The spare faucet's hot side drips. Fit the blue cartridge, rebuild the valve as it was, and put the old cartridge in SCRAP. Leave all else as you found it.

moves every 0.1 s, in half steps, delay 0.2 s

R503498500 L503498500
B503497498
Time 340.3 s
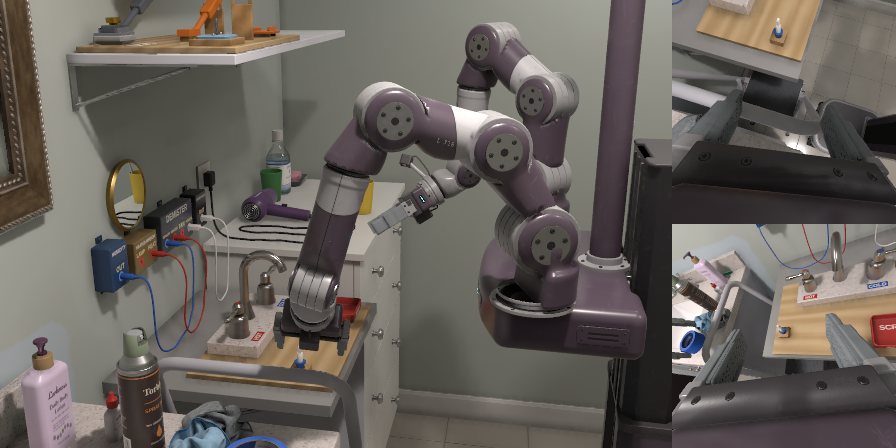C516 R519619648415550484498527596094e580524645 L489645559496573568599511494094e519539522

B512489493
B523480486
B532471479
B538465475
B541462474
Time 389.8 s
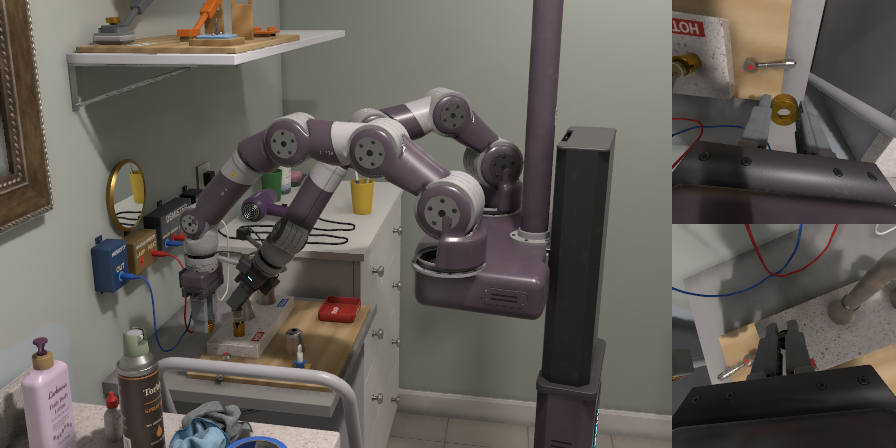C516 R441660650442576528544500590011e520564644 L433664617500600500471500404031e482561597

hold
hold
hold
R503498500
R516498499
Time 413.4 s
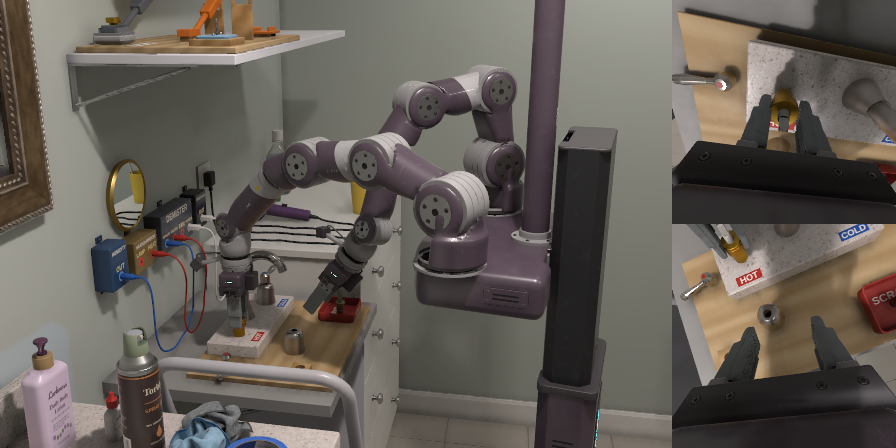C516 R487662648446580525544501590063e543552642 L445676650501600500535500594031e488576617

L502500501500452500500
L503498500500412500500
L503498500502396501500
L503498500500394500500
L503500500500394500500
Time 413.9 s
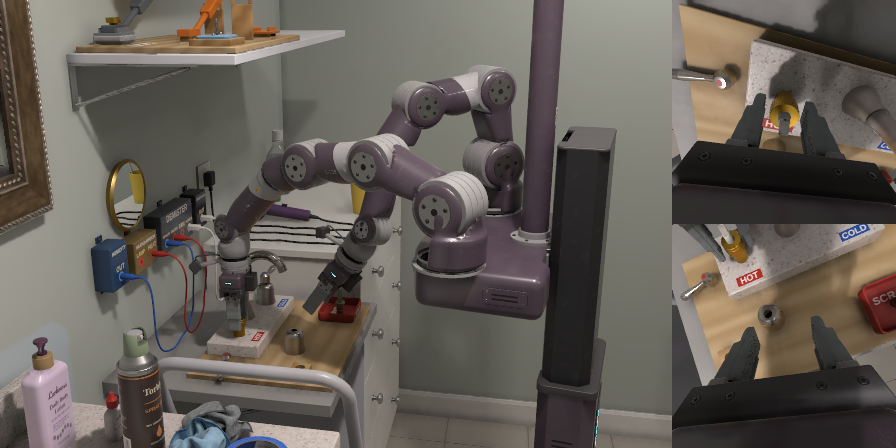C516 R487662648446580525544501590063e543552642 L445677650500600501487499599043e488576617

L501500498500394500500
L501500498501394498500
L503500500501394498500
L503498500500394500500
L503498500500394500500
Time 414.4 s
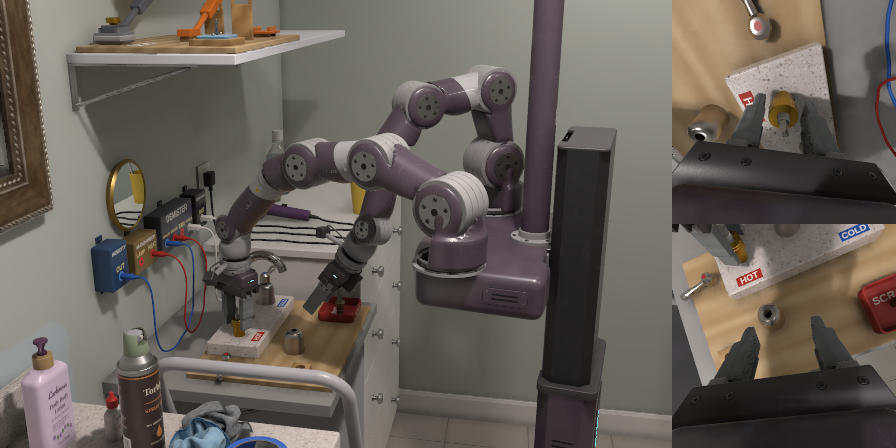C516 R486662648446580525544501590063e543552642 L445677650500600501408500540043e488576617

L503500500500394500500
L501500498501394498500
L501498498501394498500
L503498500500394500500
L503500500500394500500
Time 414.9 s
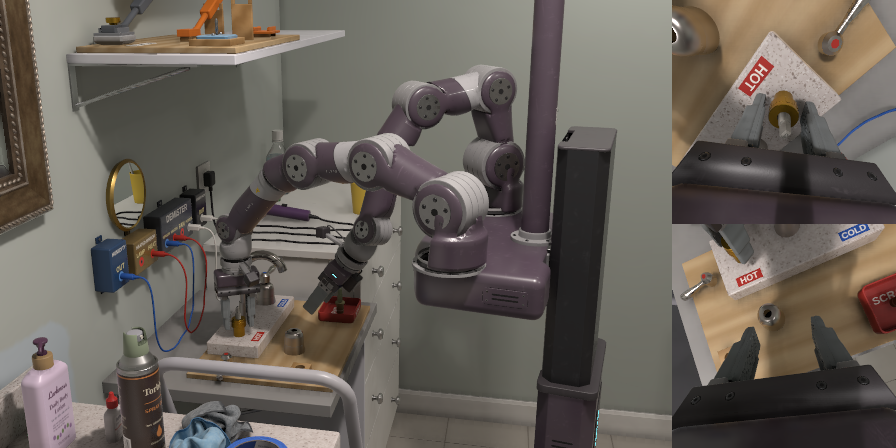C516 R487662648446580525544501590063e543552642 L445677650500600500413500451043e488577617

L503500500501394498500
L501498498501394498500
L500498500500398500500
L502500501500416500500
L503500500502440501500
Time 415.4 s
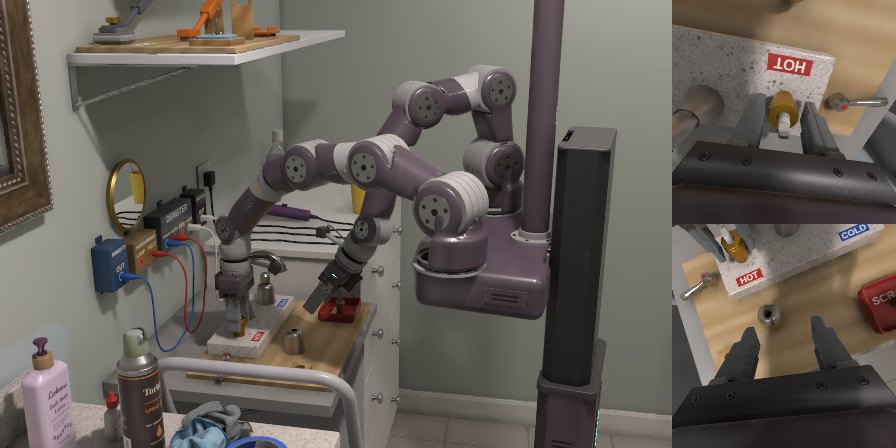C516 R486662648446580525544501590063e543552642 L445678650500600499505499400043e488577617

L503500500502468501500
L501498498
hold
L503498500500502500460
L503498500500500500460
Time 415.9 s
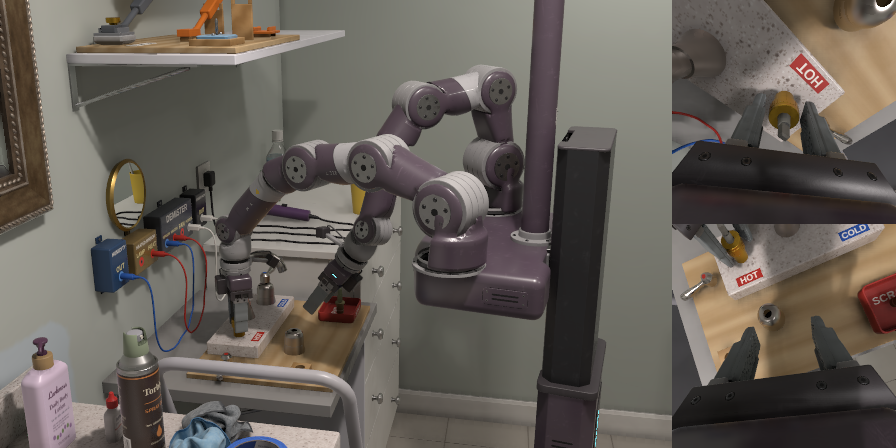C516 R487662648446580525544501590063e543552642 L445678650500600500533500406043e488577617

L503498500500500500460
L503498500500500500490
L503498500500508500490
L503498500500546500490
L501498498499586502500
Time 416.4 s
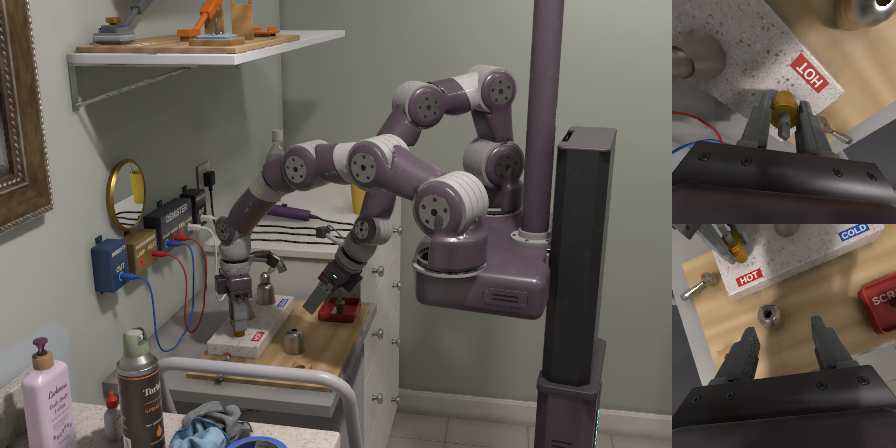C516 R486662648446580525544501590063e543552642 L445678650500600500531500405031e488577617

L501498498499604502500
L501498498499608502500
L502498497499608502500
L502498497499606502500
L502498497499608502500
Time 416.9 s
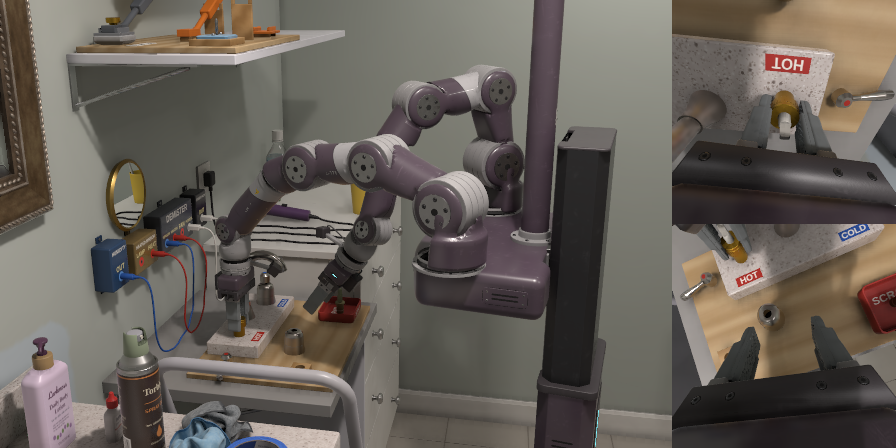C516 R487662648446580525544501590063e543552642 L445678651500600500441500419031e488577617

L502498497499608502500
L502498497499606502500
L501498496498608503500
L500498497498608503500
L500498497500608503500
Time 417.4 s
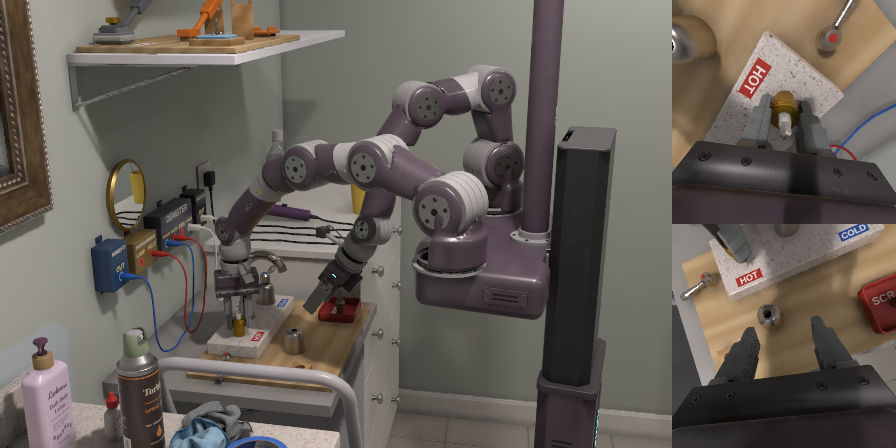C516 R487662648446580525544501590063e543552642 L445678651501600501400501499031e488577617

L500498497500608503500
L500498497499608504500
L500498497499608504500
L500498497500606503500
L500498497500608503500
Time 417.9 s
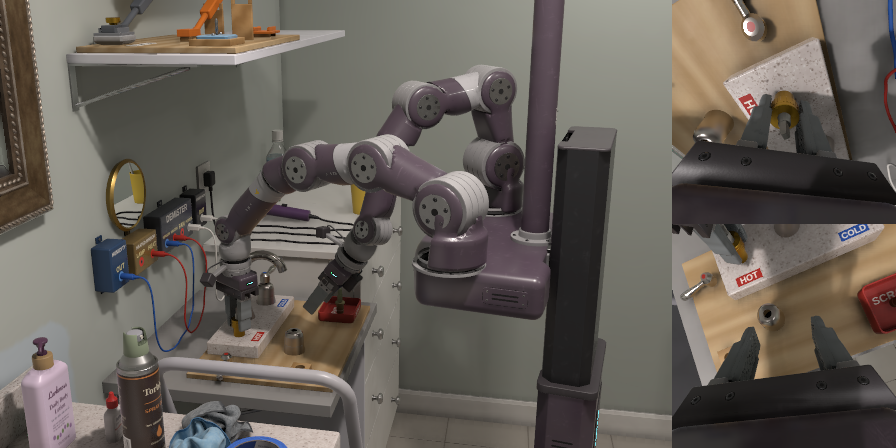C516 R487662648446580525544501590063e543552642 L445678651501600500457500590031e488577617

L498498499500604503500
L498498499502584501500
L498498499502560501512
L498498499502528501500
L501498498500504500500
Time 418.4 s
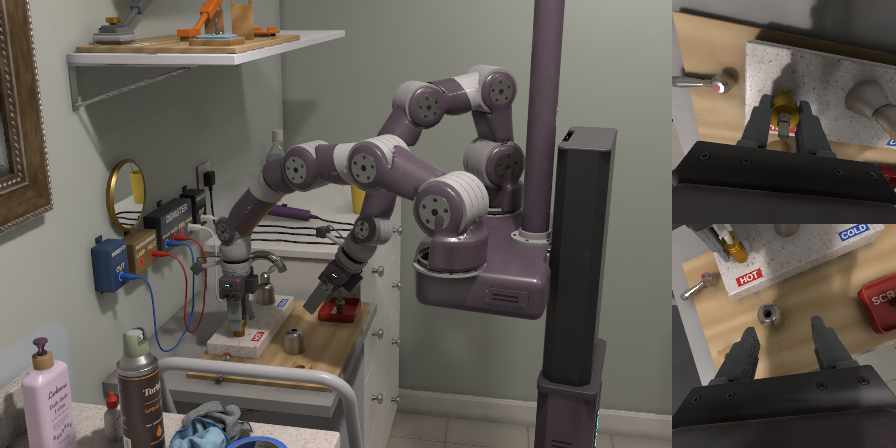C516 R487662648446580525544501590063e543552642 L445678650500600500540500592043e488578617

L503498500500496500500
hold
hold
L501498498500454500500
L501498498500408500500
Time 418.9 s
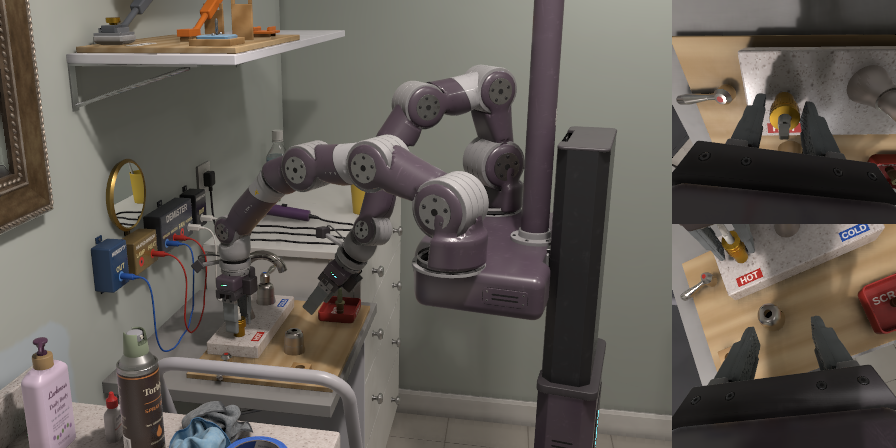C516 R486662648446580525544501590063e543552642 L445678650501600500541500591043e488578617

L503498500500396500500
L503498500500396500500
L502498501500394500500
L502498501500394500500
L503498500500394500500
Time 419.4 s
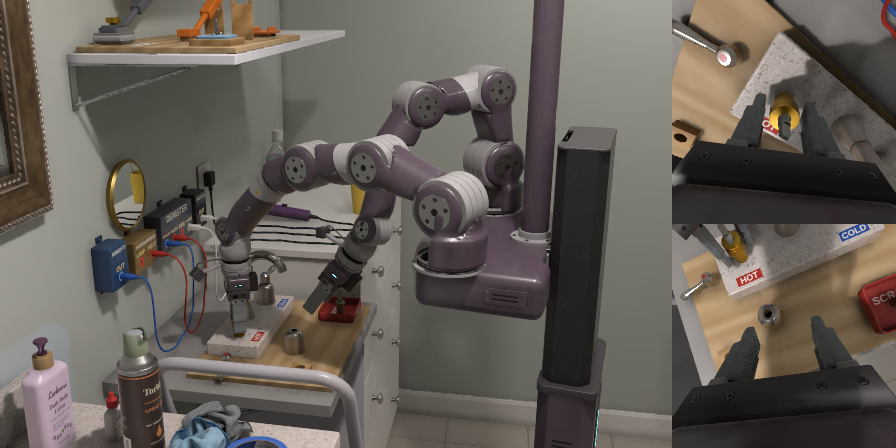C516 R486662648446580525544501590063e543552642 L445678650500600500458500591043e488577617

L501498498503394500500
L501498498503394500500
L503496500500394500500
L503496500500394500500
L503498500501394498500
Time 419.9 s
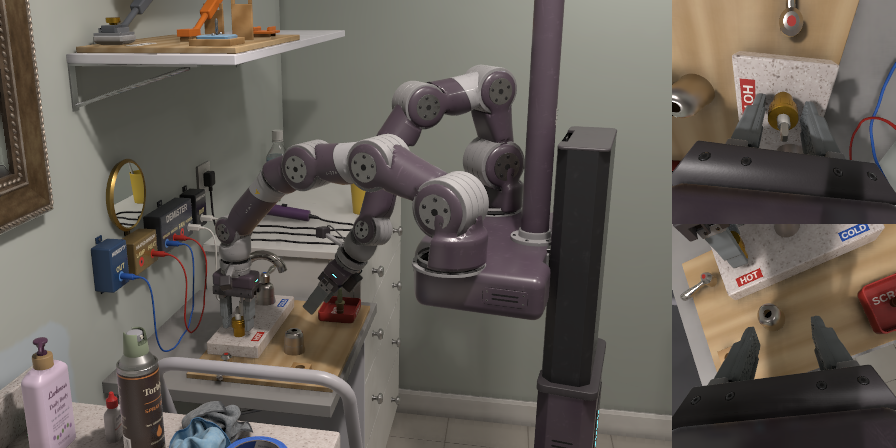C516 R486662648446580525544501590063e543552642 L445678650499600500400499501043e488577617

L501498498501394498500
L500498500500394500500
L503498500500394500500
L503498500501394498500
L503498500501394498500
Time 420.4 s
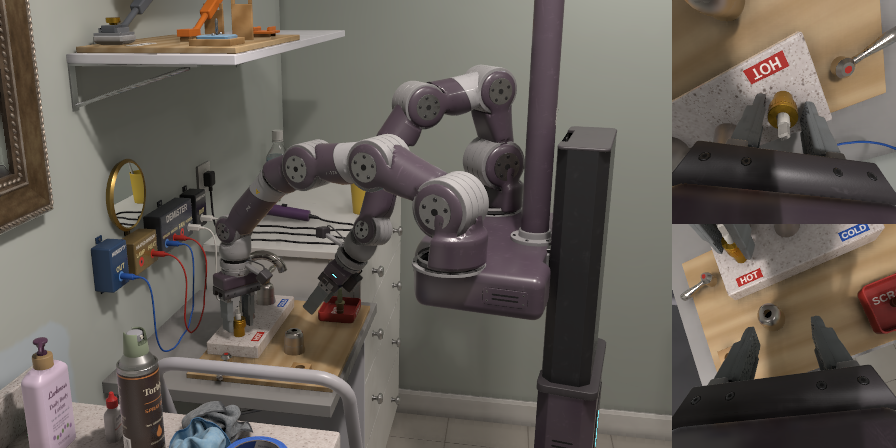C516 R486662648446580525544501590063e543552642 L445678650499600500439499421043e488577617

L503498500500396500500
L503498500500416500500
L501498498500440500500
L501498498500468500500
hold
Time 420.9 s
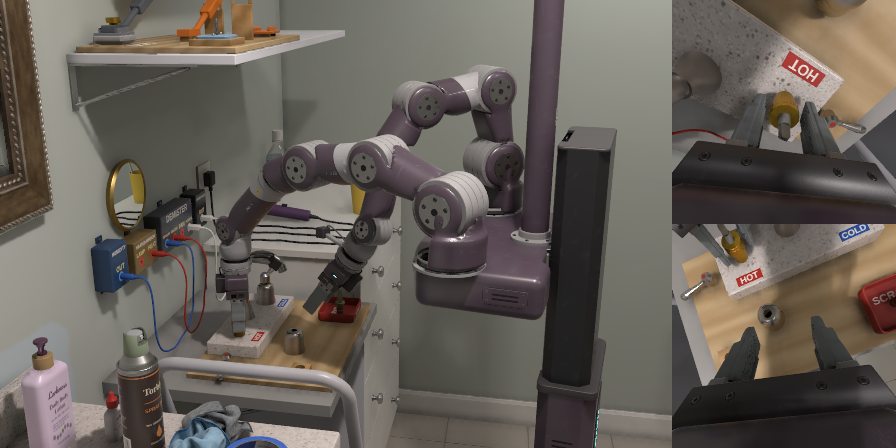C516 R487662648446580525544501590063e543552642 L445678650500600499529499404043e488578617

hold
L503498500502500501460
L502498501502500501460
L501498498500502500462
L501498498
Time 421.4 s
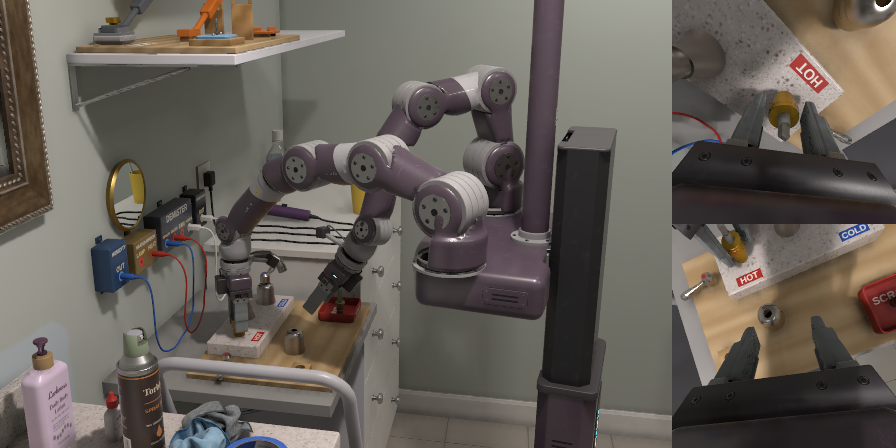C516 R486662648446580525544501590063e543552642 L445678650500600500533500406031e488577617

L501498498500508500500
L501498498500546500500
L501498498500586500500
L501498498499604502500
L501498498499606502500
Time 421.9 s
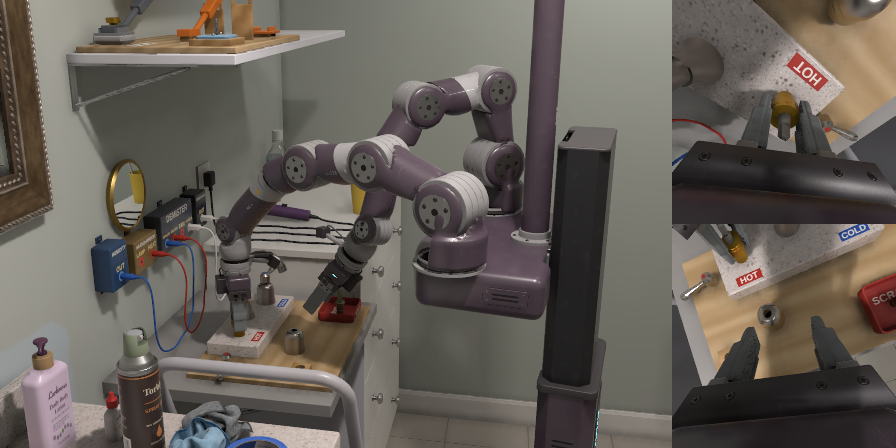C516 R487662648446580525544501590063e543552642 L445678650500600500499500400031e488577617

L501498498499608502500
L501498498499608502500
L501498498499608502500
L501498498499606502500
L501498498499606502500
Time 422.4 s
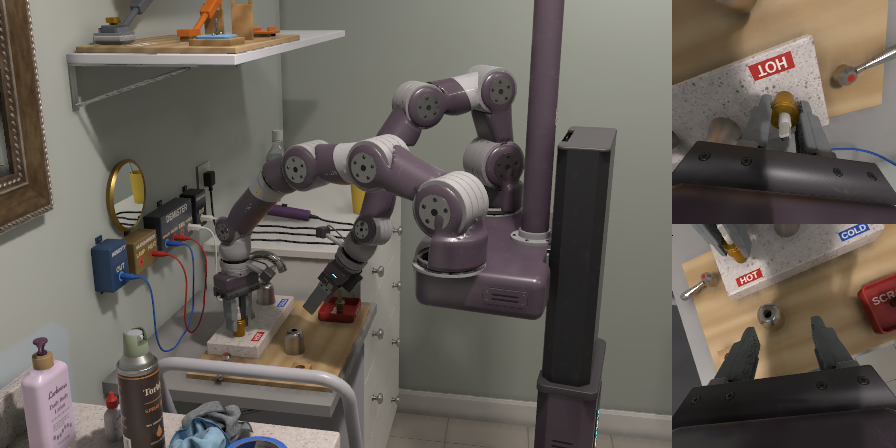C516 R487662648446580525544501590063e543552642 L445678651501600500413501450031e488577617

L501498498500608503500
L501498498500608503500
L501498498499608504500
L501498498499608504500
L501498498500606503500
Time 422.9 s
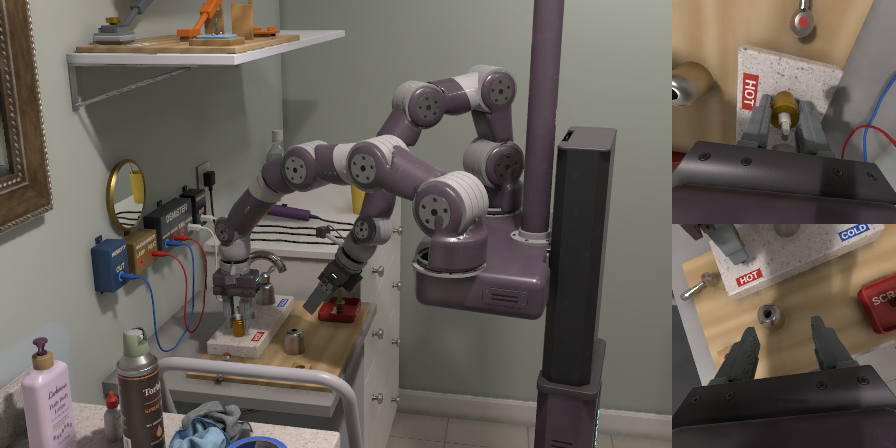C516 R486662648446580525544501590063e543552642 L445678651501600500413501549031e488578617

L500498500500606503500
L500498500500608503500
L500498500500608503500
L500498500502602504500
L500498500502584501500
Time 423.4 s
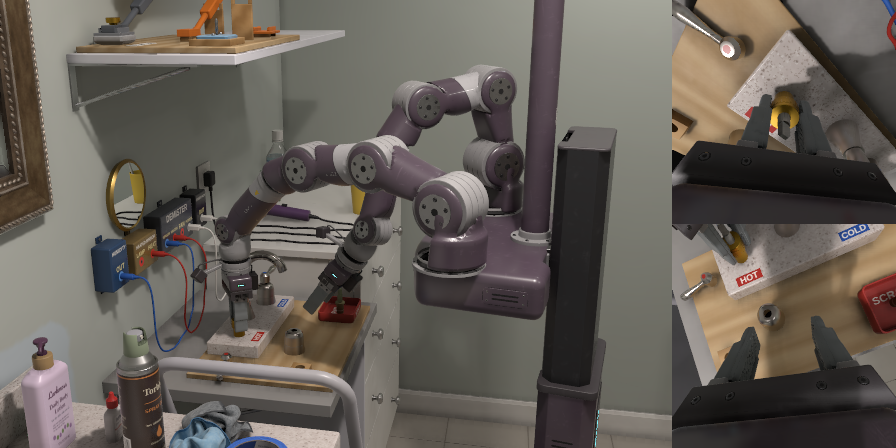C516 R487662648446580525544501590063e543552642 L445678650501600499497501600031e488578617

L500498500502560501512
L500498500502528501500
L501500498500496500500
L503498500500452500500
L503498500503412500500
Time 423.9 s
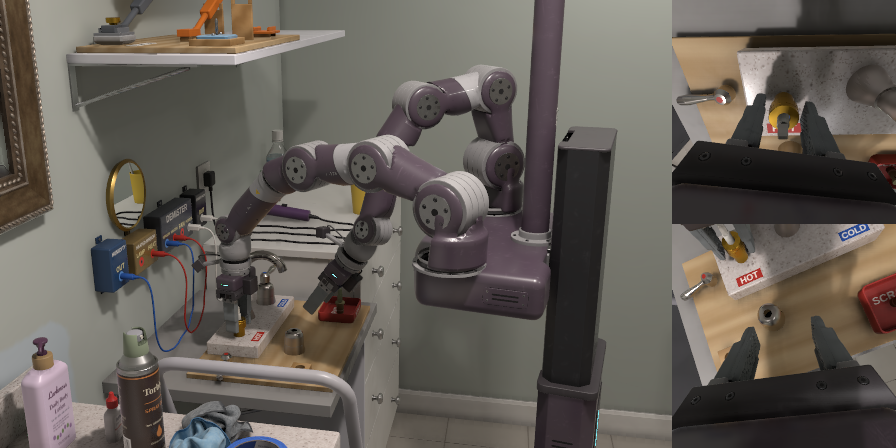C516 R486662648446580525544501590063e543552642 L445678650500600500539500592043e488578617

L503498500503396500500
L501498498500394500500
L501498498500394500500
L503498500501392498500
L503498500501392498500
